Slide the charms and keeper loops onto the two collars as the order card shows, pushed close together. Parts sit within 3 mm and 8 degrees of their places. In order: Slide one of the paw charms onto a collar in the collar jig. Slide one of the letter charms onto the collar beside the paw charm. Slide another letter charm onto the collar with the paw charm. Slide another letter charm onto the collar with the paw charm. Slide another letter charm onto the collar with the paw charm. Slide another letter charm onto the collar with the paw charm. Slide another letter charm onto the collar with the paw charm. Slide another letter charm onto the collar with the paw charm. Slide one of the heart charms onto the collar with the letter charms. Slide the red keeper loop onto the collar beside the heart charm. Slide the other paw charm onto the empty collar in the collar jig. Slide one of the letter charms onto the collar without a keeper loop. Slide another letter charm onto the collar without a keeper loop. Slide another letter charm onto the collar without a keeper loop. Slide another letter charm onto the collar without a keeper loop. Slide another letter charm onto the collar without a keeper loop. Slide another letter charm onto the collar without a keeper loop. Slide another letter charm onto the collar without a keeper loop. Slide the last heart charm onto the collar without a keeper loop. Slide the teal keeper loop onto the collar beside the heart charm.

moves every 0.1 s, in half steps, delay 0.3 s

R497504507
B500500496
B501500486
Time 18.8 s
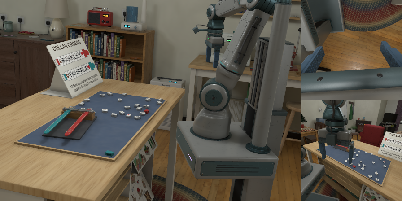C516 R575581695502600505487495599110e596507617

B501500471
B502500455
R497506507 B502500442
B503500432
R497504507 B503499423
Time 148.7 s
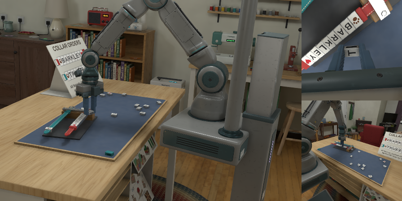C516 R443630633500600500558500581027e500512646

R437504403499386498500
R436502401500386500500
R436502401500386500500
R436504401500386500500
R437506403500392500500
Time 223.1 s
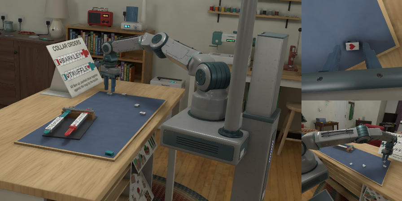C516 R452639764500600500427500569042e514567709

hold
R494504509
hold
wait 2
R491512509500502500500
R490524510500504500500
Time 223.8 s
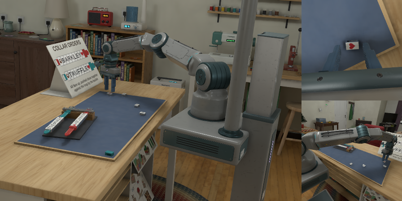C516 R453639764500600500427500569042e514567709

R491532509
R491532509
R493526507
R491518509
hold
hold
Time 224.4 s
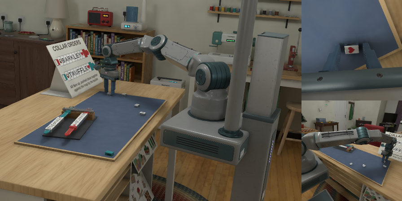C516 R452644764500600500428500570042e514570709

R493504507500500500478
hold
hold
hold
hold
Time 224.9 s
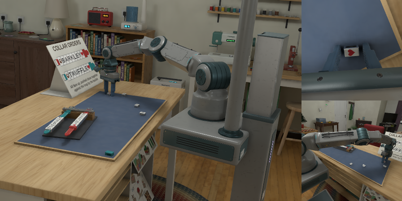C516 R452645764500600500428500570029e514571709

hold
R493470500500500500490e539436514
R491436487e547408511
R485420454500496500500
R477438418499494498500
R472462390499490498500
R470482377497488500500
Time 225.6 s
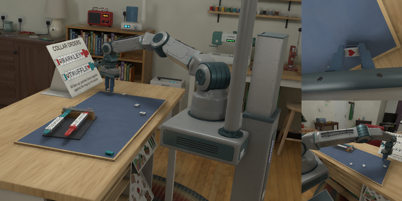C516 R452635760499600501428499569027e517562709

R469496368497486500500e533406474
R466502368497486500500e522420472
R466502368500486500500e514426468
R466502368500486500500
R466502368500484500500
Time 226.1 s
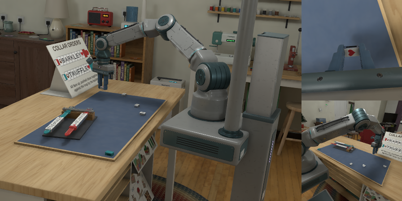C516 R445629732500600500422500562027e519546705

R464502369497484500500
R464502369497486500500
R464502369498486501500e486456456
R466502368500486500500e484460453
R466502368500484500500e480464451
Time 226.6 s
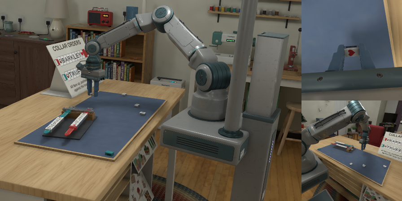C516 R436629695500600500414500551027e512535694

R463502367500484500500
R463500367498484501500
R464502369498486501500
R466502368500486500500
R466502368500486500500e467484435
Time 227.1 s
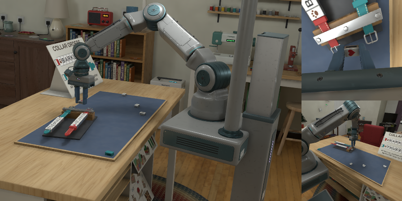C516 R429629664500600501408500540027e503533685

R465500366500486500500e469490434
R464502369498486501500
R465502366498484501500
R465502366500484500500
R465502366500486500500
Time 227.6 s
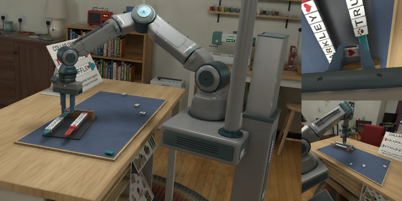C516 R421629631500600500404500529027e490535669

R465504366500486500500
R466506368498488501500e473516412
R469518383498490501500
R475532408
R484538453
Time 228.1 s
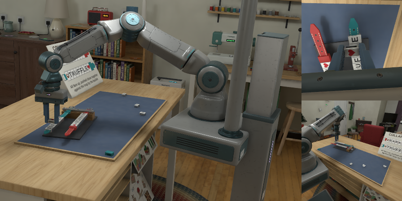C516 R412629593500600500401500515027e477544643

R493534493
R498522518
R500510524
R500504522
R499502520
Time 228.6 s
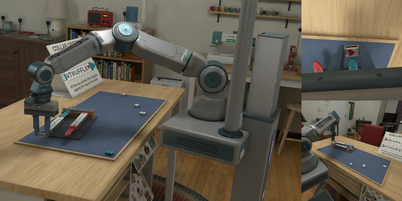C516 R410636583500600500401500513027e473551635

R499502516
hold
hold
hold
R498502514
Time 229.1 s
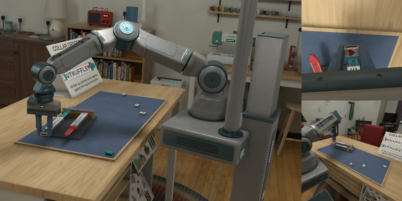C516 R410637587500600500401500513027e473550638

R499502530
R502502548
R502500552
R501500543
R499500530502498499511e516472523
hold
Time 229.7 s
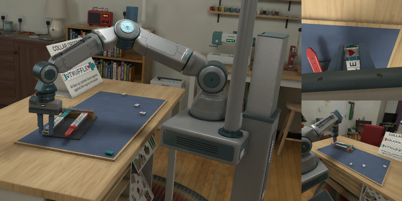C516 R411637593500600500401500513027e475548644

R496502505500500500500
hold
R496504501
hold
hold
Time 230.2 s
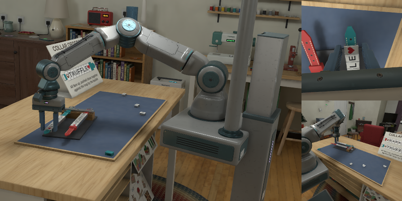C516 R412636599500600500401500512038e476548647

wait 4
R496502498
hold
hold
hold
R498460501
R502420499500502500500
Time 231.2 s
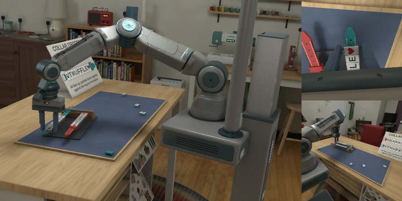C516 R412636598500600500401500513038e476548647

R513408494500504500500
R530432487500506500504
R552464473499508498500
R577486463499510498500e544426501
R598500451500510500500e548424496
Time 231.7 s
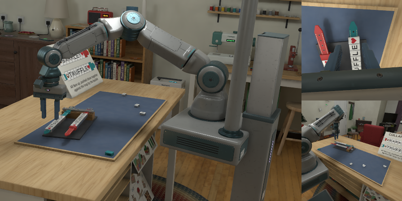C516 R415621597500600500401500515042e480538647

R609504446500512500500
R615502444500512500500
R615502444499514498500
R615502444499514498500
R613502445499512498500e552440459
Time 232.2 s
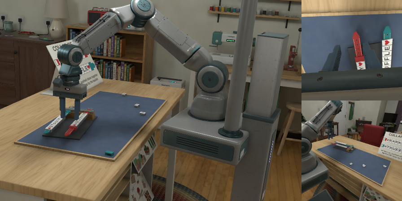C516 R436619586499600500403499523042e487527646

R599506453499510498500
R579516462499508498500
R555548474499510498500
R536580482500510500500
R519590492
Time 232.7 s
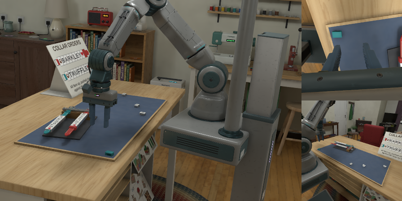C516 R466620572499600500406500534042e497513637

R507576495
R500544500499500498500
R498518501
hold
hold
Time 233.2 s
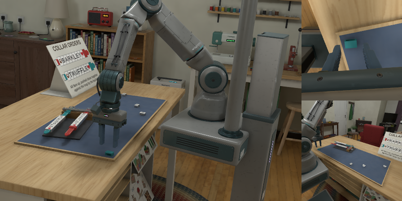C516 R471638569500600500408500538042e491519630

hold
R498516501
R500530500
R500538500
R500532500e498502477
R498524501e502498482
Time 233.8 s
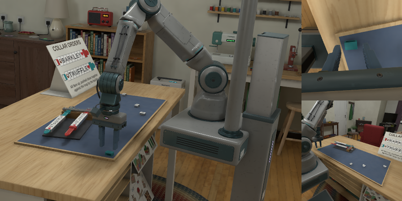C516 R472640570500600500408500538042e490520629

R497516500
hold
hold
R498504501500500500478
hold
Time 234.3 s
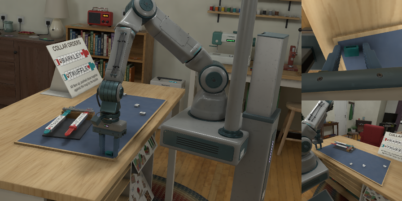C516 R472645569500600500408500538042e488523628

hold
hold
hold
hold
R481484504500500500490
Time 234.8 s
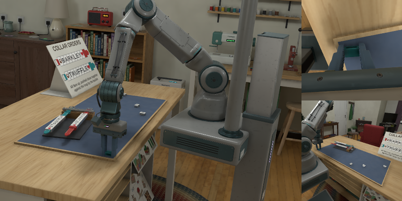C516 R472646569500600499408500538027e488523628

R459466504
R419462510500494500500
R389476516502486499500
R367488520502482499500
R363494520500480500500e473542517
R363496520498480501500e471546511
R363498520500480503500e473548499
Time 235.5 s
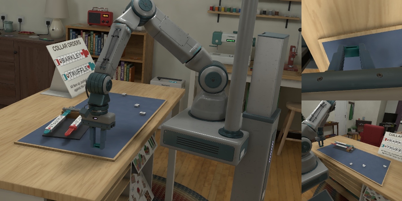C516 R455639572501600500405501533027e484528634

R363498520501482502500e474548487
R369498518501482502500e476550480
R396498522
R430502522500494503500
R464500522
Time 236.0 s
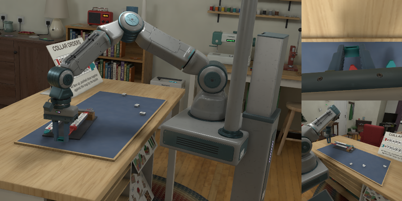C516 R421637578501600500401501517027e474547635

R486502522
R496502522500500500500
R500502522
R499502513
hold
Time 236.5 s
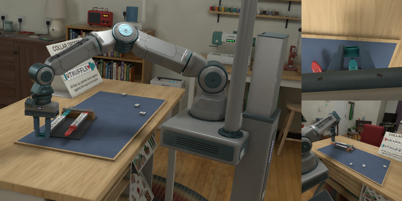C516 R410637584500600500401500512027e473551636

hold
R496502512
R498502528
R502502548
R502502559
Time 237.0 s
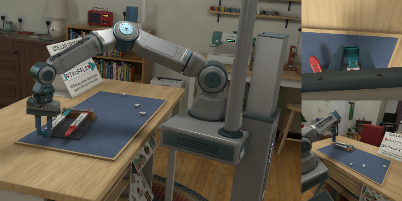C516 R410637586500600500401500512027e473551637

R503502567
R503502567
R502502552
R500502539e519468528
R498502521e515474519
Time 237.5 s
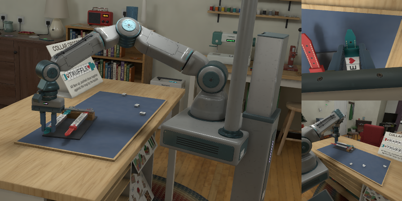C516 R412637599500600500401500513027e475548645

hold
hold
hold
R497502502
R497502507
R497502510
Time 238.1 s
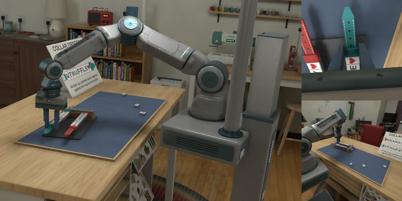C516 R412637606500600500401500512027e477547651

R498502511
R498502511
R498502511
R496502512
R497504502
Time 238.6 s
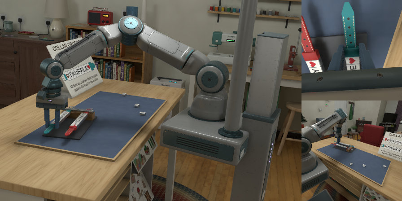C516 R413637608500600500401500512027e478546653

R496502501
hold
hold
R497502502
hold
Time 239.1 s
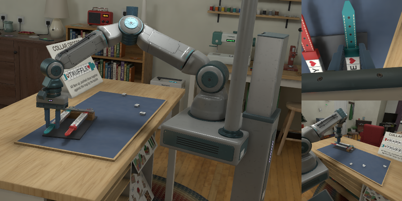C516 R413637608500600500401500513027e478546653

R497502502500500500511
R495502503
hold
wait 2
R496502498
hold
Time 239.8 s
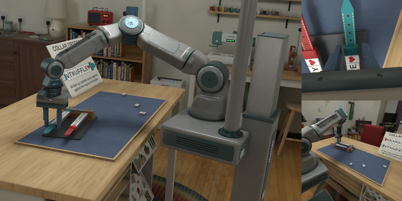C516 R413637608499600500401500513038e478546653

hold
hold
R498464497
R499428491
R499420474
R500444454502500499540
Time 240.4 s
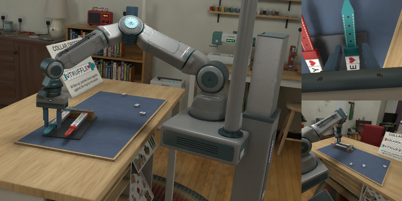C516 R413637608500600500401500513038e478546653

R498464421500500497540
R502470394500500500534
R502472381e500480430
R503472378
R503472378
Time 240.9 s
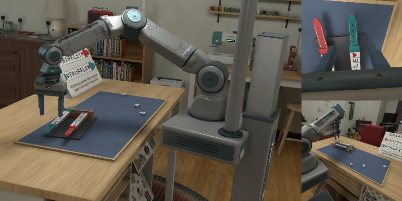C516 R413621599500600500401500512076e480539647

R503472376
R503472376
R502472381
R501476400
R499484425
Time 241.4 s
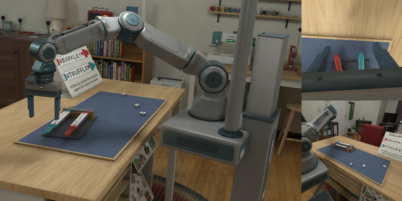C516 R415613565500600500401500513080e477542621

R497492461
R497498485
hold
hold
hold
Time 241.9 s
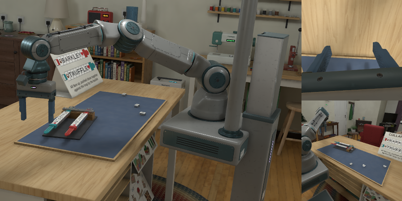C516 R416608546500600500401500513080e477546607

hold
hold
hold
hold
hold
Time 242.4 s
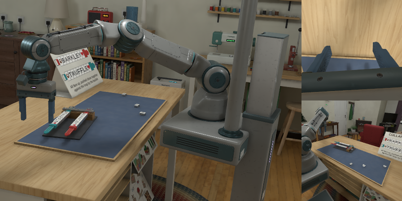C516 R416608546500600500401500513080e477546607

hold
hold
hold
hold
hold
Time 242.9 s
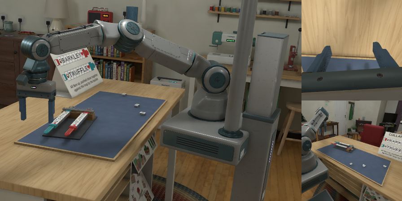C516 R416608546500600500401500513080e477546607

done
